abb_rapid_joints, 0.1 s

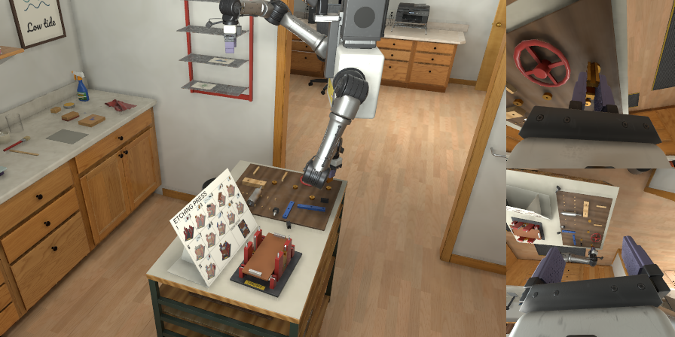R joints 122 21 -99 79 -62 98 -123, 544 -87 699, 0 0 -100, 0 -100 0, 94. L joints 19 13 -109 114 14 -94 -25, 48 -20 94, 0 -1 -100, -70 71 -1, 16. Torso joints 748. Base. Camera 345 1841 1195, 4 -86 -50, -100 -5 1
T_ROB_R: MoveAbsJ [121.7,21.3,-99.2,79.1,-61.5,98.2,-122.6], vmax, fine, tool0;
T_ROB_R: g_MoveTo 94.0;
T_ROB_L: MoveAbsJ [19.4,13.3,-109.1,113.5,13.9,-94.0,-25.1], vmax, fine, tool0;
T_ROB_L: g_MoveTo 15.9;
Set_torso [747.5];
Set_base [0.0,0.0,0.0];

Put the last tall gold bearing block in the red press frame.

T_ROB_L: MoveAbsJ [23.3,20.8,-107.9,121.9,15.8,-94.5,-24.6], vmax, fine, tool0;
T_ROB_L: g_MoveTo 0.0;
Set_base [0.1,0.1,0.0];
